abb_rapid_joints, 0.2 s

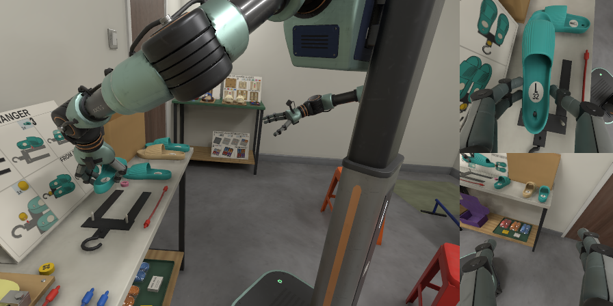R joints -33 47 106 110 -34 -8, 397 -275 144, 57 66 -49, 81 -56 20, 126, tips 0 -75 146, 12 74 147, -12 74 147. L joints -19 60 83 91 -50 27, 422 493 97, 39 -33 -86, -65 -76 0, 38, tips 0 28 145, 12 -28 147, -12 -27 146. Torso joints 804. Base. Camera -252 760 430, 61 -71 -34, -74 -67 7
T_ROB_R: MoveAbsJ [-32.6,47.1,106.0,110.1,-33.7,-7.9], vmax, fine, tool0;
T_ROB_R: g_MoveTo 126.1;
T_ROB_R: Set_thumb [0.0,-74.9,145.6];
T_ROB_R: Set_index [11.5,73.6,146.7];
T_ROB_R: Set_middle [-11.5,73.6,146.7];
T_ROB_L: MoveAbsJ [-18.6,59.6,83.4,91.0,-49.7,27.3], vmax, fine, tool0;
T_ROB_L: g_MoveTo 38.2;
T_ROB_L: Set_thumb [0.0,27.7,144.6];
T_ROB_L: Set_index [11.5,-27.9,146.6];
T_ROB_L: Set_middle [-11.5,-27.4,145.5];
Set_torso [803.6];
Set_base [0.0,0.0,0.0];

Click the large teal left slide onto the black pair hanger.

T_ROB_R: MoveAbsJ [-32.6,47.1,106.0,110.2,-33.6,-7.9], vmax, fine, tool0;
T_ROB_L: MoveAbsJ [-16.0,59.4,78.0,94.9,-54.7,16.8], vmax, fine, tool0;
T_ROB_L: g_MoveTo 23.4;
T_ROB_L: Set_thumb [0.0,6.9,137.9];
T_ROB_L: Set_index [11.5,-5.2,139.6];
T_ROB_L: Set_middle [-11.5,-15.8,143.0];
Set_base [0.1,-0.1,0.0];
